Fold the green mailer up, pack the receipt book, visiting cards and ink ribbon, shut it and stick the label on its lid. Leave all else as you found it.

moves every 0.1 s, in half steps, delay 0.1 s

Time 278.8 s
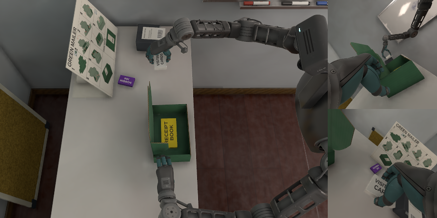C563 R498808469499600500400499493053t515510624i521578625m504578626r488578621e598795503 L502814346490577564507564424050t515485624i521421625m504421625r487420622e593805292

R559500424t499516499r500499500
R533500406499502499500
R512500393
R501500385500502500500
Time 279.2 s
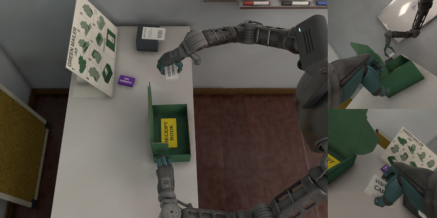C563 R509808453500600500400500494053t515510624i521578625m504578626r488579621e601799503 L502814346490577564507564424050t515485624i521421625m504421625r487420622e593805292

R498500385
R498500388
R499500390500502500500
R499500387
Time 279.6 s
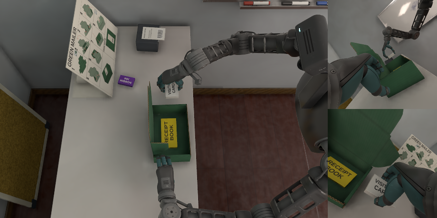C563 R509808430500600500400500494053t515510624i521578625m504578626r488579621e592802490 L502814346490577563507564424050t515485624i521421625m504421625r487420622e593805292

R499500387500502500500
R498500385e460492424
R498504388
R496510397
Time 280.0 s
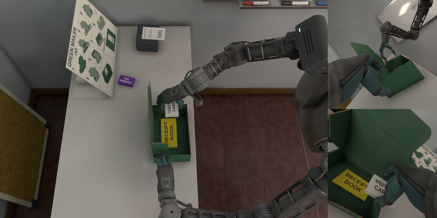C563 R509809407500600500400500496053t515510624i521578625m504578626r488579621e584802475 L502814346490577563507564424050t515485624i521421625m504421625r487420622e593805292

R492520410e477486442
R492538434e484486470
R493556459e496498486
R499572483e511518497
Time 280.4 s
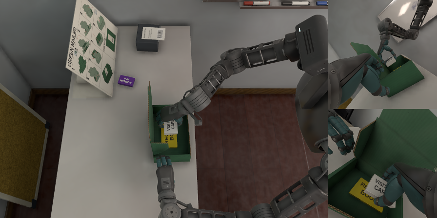C563 R507814391500600500400500496053t515510624i521578625m504578626r488579621e579799463 L502814346490577563507564424050t515485624i521421625m504421625r487420622e593805292

R501574496e519526503
R501564501e517522505
R500544500
R499522501
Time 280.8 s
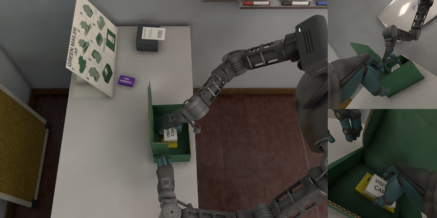C563 R507828389500600500400500496053t515510624i521578625m504578626r488579621e582803463 L503814346490577564507564424050t515485624i521421625m504421625r487420622e593805292

R499508501
R500500500500502500500
Rt501516498
hold
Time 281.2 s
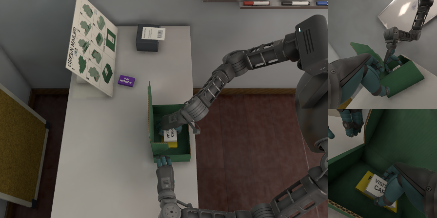C563 R507830389500600500400500496053t515510624i521578625m504578626r488579621e583804463 L502814346490577564507564424050t515485624i521421625m504421625r487420622e593805292

Rt500508500i500496500m500498500r500499500
Rt499500500i500499500m500499500r500501500
Rt499498500i500502500m500502500r500502500
Rt500496500i500504500m500504500r500505500
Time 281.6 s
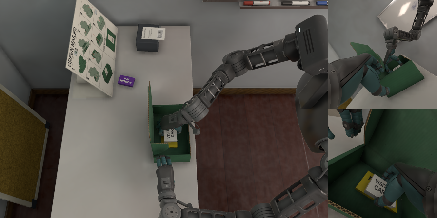C563 R507830389500600500400500496055t515509624i521579625m504579626r488580621e583804463 L502814346490577564507564424050t515485624i521421625m504421625r487420622e593805292

Rt500491500i500512500m500513500r500511500
Rt500481499i500522500m500522500r500521500
Rt500486499i500516500r500518500
Ri500509499m500510499
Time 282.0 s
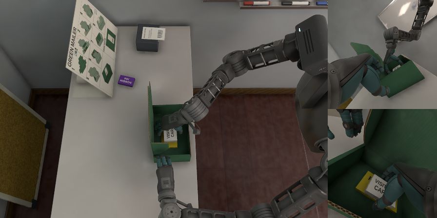C563 R507830389500600500400500496088t515494624i521598626m504597626r488597622e583804463 L502814346490577564507564424050t515485624i521421625m504421625r487420622e593805292

hold
Ri500502500
hold
hold
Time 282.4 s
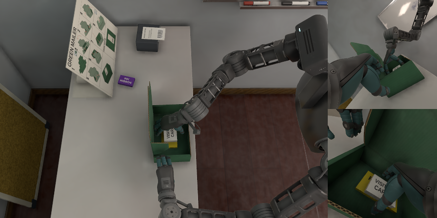C563 R507830389500600500400500496096t515491624i521603625m504602625r488603622e583804463 L502814346490577564507564424050t515485624i521421625m504421625r487420622e593805292

R499490501
R499472501
R500442500
R504412501
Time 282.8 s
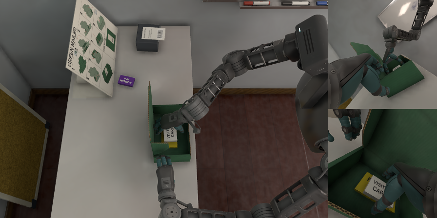C563 R507826389500600500400500496096t515491624i521602625m504602625r488603622e582803463 L502814346490577564507564424050t515485624i521421625m504421625r487420622e593805292

R513408512
R523428528
R525460560500504500500
R515480591500508500500e517500568
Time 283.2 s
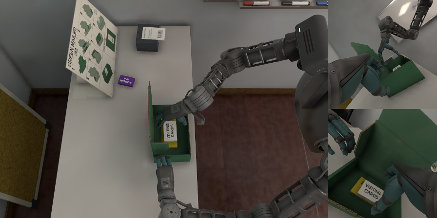C563 R510810393500600500400500496096t515491624i521602625m504602625r488603622e579799464 L502814346490577564507564424050t515485624i521421625m504421625r487420622e593805292

R504494613501510499500
R495498616501510499500
R494500612500510500500
R496500609500510500500
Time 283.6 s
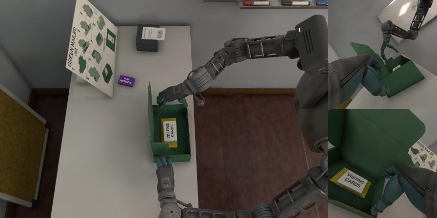C563 R511808415500600500400500503096t515491624i521602625m504602625r488603622e584800478 L502814346490576564507564424050t515485624i521421625m504421625r487420622e593805292

R498500611500510500500
R496500612501510499500
R495500611500510500500e539486564
R493500609500510500500
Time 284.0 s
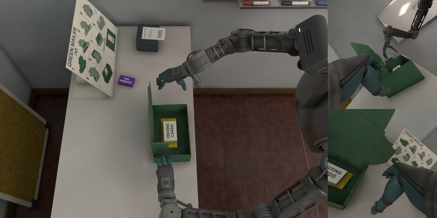C563 R510808437500600500401500510096t515491624i521602625m504602625r488603622e592800492 L502814346490576564507564424050t515485624i521421625m504421625r487420622e593805292

R487500601500510500500
R475500588500510500500
R451502564500508500500
R426502535500506500500
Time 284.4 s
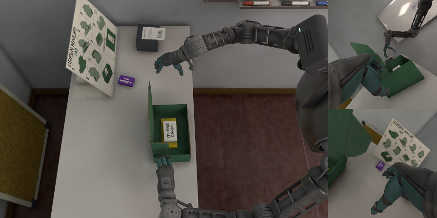C563 R507808457500600500401500517096t515491624i521602625m504602625r488603622e598797502 L503814346490577564507564424050t515485624i521421625m504421625r487420622e593805292

R404502511500506500500
R395502500500506500500
R391502496501506501500
R389502495501506501500
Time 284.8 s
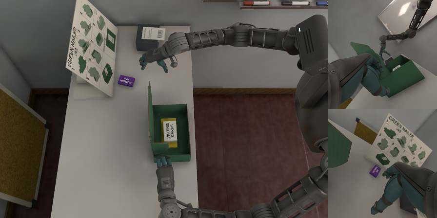C563 R488809459501600499402501521096t515491624i521602625m504602625r488603622e589793495 L502814346490577563507564424050t515485624i521421625m504421625r487420622e593805292

R389502495501506501500
R386502495501506501500
R395510495
R412526497500504503500
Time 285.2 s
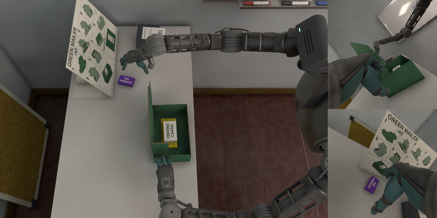C563 R465810459501600500403501525096t515491624i521602625m504602625r488603622e575784480 L502814346490577563507564424050t515485624i521421625m504421625r487420622e593805292

R442554499
R472580499
R491578498
R499544499
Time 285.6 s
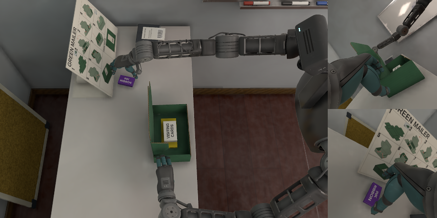C563 R455821458501600499403501526096t515491624i521602625m504602625r488603622e568775466 L502814346490577563507564424050t515485624i521421625m504421625r487420622e593805292

R499512499501500501500
hold
R500500500
R500502500
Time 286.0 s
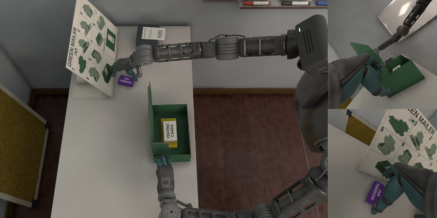C563 R455825458500600500403500526096t515491624i521602625m504602625r488603622e568777464 L502814346490577564507564424050t515485624i521421625m504421625r487420622e593805292

R500512500
R499522501
R499530501
R499532501500498500500
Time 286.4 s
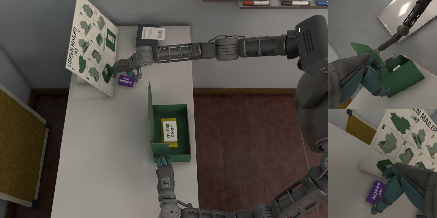C563 R454828458500600500403500526096t515491624i521602625m504602625r488603622e568777464 L502814346490577564507564424050t515485624i521421625m504421625r487420622e593805292

R500530500
R500528500
R500520500
hold
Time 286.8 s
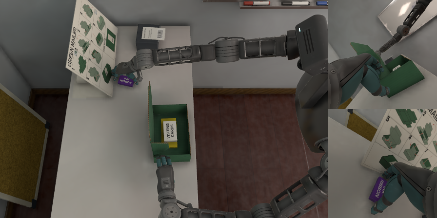C563 R454834458500600500403500525096t515491624i521602626m504602625r488603622e568777461 L502814346490577564507564424050t515485624i521421625m504421625r487420622e593805292

R499500501
hold
hold
Rt500508501i500498500m500495500r500495500
R500500497
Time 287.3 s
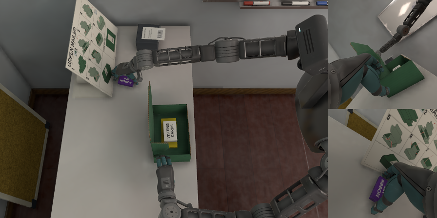C563 R454834458500600500403500525096t515491624i521602626m504602625r488603622e568777461 L502814346490577564507564424050t515485624i521421625m504421625r487420622e593805292

R500500497i500496499m500495500r500495500
R500500497t500504500i500496500m500495500r500495500
Rt500504500i500496500m500495500r500495500
Rt500504500i500495500m500495500r500495500
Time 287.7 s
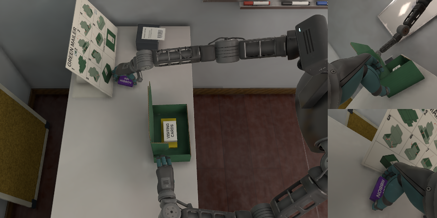C563 R454834458500600500403500525082t515500625i521597625m504596625r488596622e568777461 L502814346490577564507564424050t515485624i521421625m504421625r487420622e593805292

Rt500504500m500495500r500495500
Rt500504500i500496500m500495500r500495500
Rt500504500i500495500m500495500r500495500
Rt500499500i500495500m500501500r499500500
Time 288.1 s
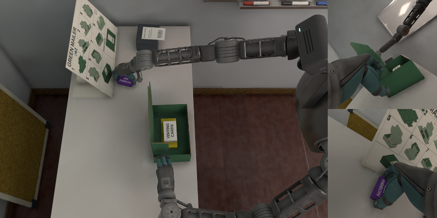C563 R454834458500600500403500525072t515503625i521591625m504590625r488590622e568777461 L502814346490577564507564424050t515485624i521421625m504421625r487420622e593805292

Rt500501500i500501500m501500500r499500500
Rt500507500i500499500m500499500r500499500
Rt500514500i500495500m500496500
Rt500516500i500492500m500495500r501498500
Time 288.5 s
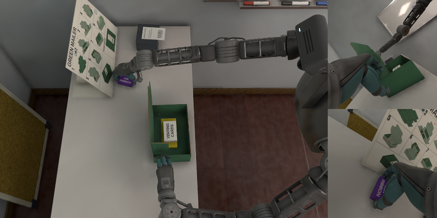C563 R454834458500600500403500525072t515503624i521590625m504590625r487589622e568777461 L502814346490577564507564424050t515485624i521421625m504421625r487420622e593805292

Rr500497500
R500476500t500515499i500491500m500494499
R500436500
R500402500
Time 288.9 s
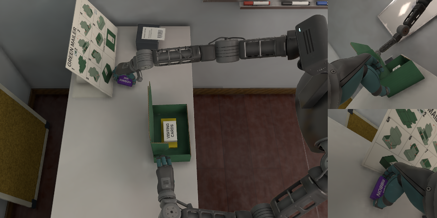C563 R454831458500600500403500525069t516505624i521589625m504589625r487589622e568777461 L502814346490577563507564424050t515485624i521421625m504421625r487420622e593805292

R501392501t500515500
R517408502500498500500e504492544
R543432500
R575466503501496499500
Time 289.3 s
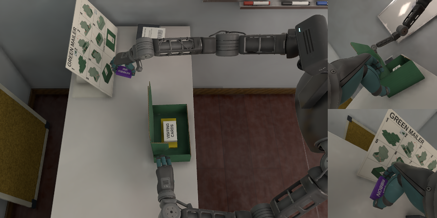C563 R456811458499600500403499524069t516505624i521589625m504589625r487588621e568775467 L502814346490577563507564424050t515485624i521421625m504421625r487420622e593805292

R598486502499496499500
R609500504499494499500
R612502504
R611504505500494497500
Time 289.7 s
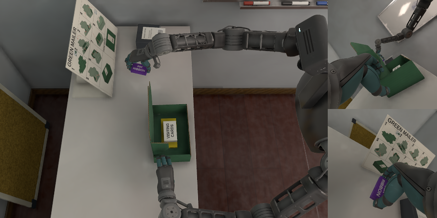C563 R476808459499600500402499521069t516505624i521589625m504588625r487588622e579787484 L502814346490577564507564424050t515485624i521421625m504421625r487420622e593805292

R609502504
R609502501499494499500e566524564
R606502498499494499500
R588502482499494499500
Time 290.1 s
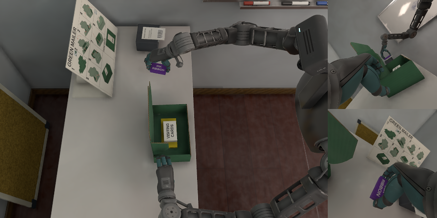C563 R498808459499600500402499518069t516505624i521589625m504588625r487588622e592794498 L502814346490577564507564424050t515485624i521421625m504421625r487420622e593805292

R560500454499492499500
R530502422500490497500
R508502400500490497500
R499500390500490500500
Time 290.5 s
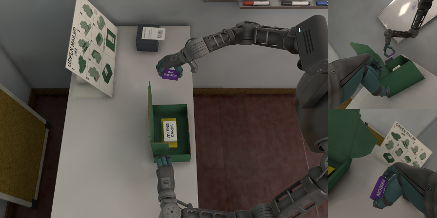C563 R509809449500600500401500512069t516505624i521589625m504588625r487588622e597797501 L502814346490577564507564424050t515485624i521421625m504421625r487420622e593805292

R497500390500490500500
R497500390500488500500
R497500390499488499500
R498500388500488500500e462496434
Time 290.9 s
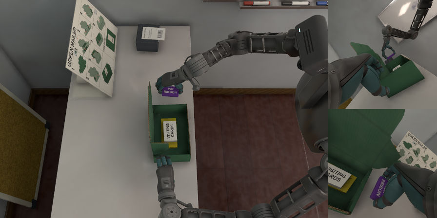C563 R508808427500600500400500505069t516505624i521589625m504588625r487588622e589799489 L502814346490577563507564424050t515485624i521421625m504421625r487420622e593805292

R498500388500490500500e464492433
R497502390499490501500
R492508391499492501500
R492516401
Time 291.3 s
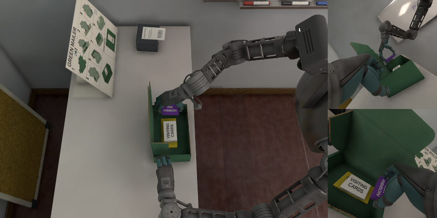C563 R508809404500600500400500498069t516505624i521589625m504588625r487588622e581798474 L502814346490577564507564424050t515485624i521421625m504421625r487420622e593805292

R493528418500498500500
R495546445
R497564473
R498566493
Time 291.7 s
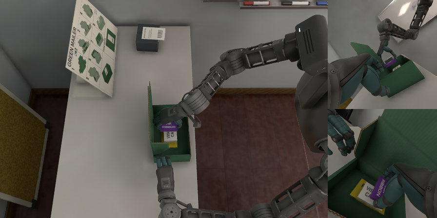C563 R506816389500600500400500496069t516505624i521589625m504588625r487588622e579799462 L502814346490577563507564424050t515485624i521421625m504421625r487420622e593805292

R500552500
R500532500
Rt499516499m501495500
hold
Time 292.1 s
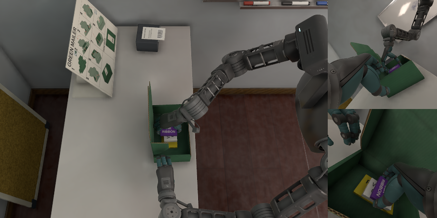C563 R506825389500600500400500496069t516505624i521589625m504588625r487588621e581803462 L502814346490577564507564424050t515485624i521421625m504421625r487420622e593805292

hold
Rt500508500i500496500m500497500r500499500
R500500500t501500500i499500500m499500500r500499500
Rt500498500i500502500m500502500r500502500
Rt500496500i500504500m500504500r500505500
Rt500494500i500507500m500507500r500508500
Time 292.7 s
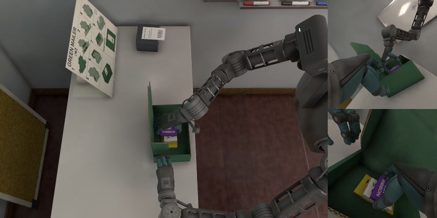C563 R506825389500600500400500496073t516502624i521590625m504590625r487590622e582803462 L502814346490577564507564424050t515485624i521421625m504421625r487420622e593805292

Rt500495500i500505500m500507500r500506500
Rt500498500m500506499
Rm500504499
hold
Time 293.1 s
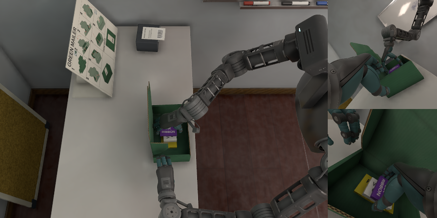C563 R506825389500600500400500496084t515497624i521596625m504597625r487596622e582803462 L502814346490577564507564424050t515485624i521421625m504421625r487420622e593805292

hold
R500494500
R500484500m499500500
R501460501e487482502
R507430504m500498500e480474504
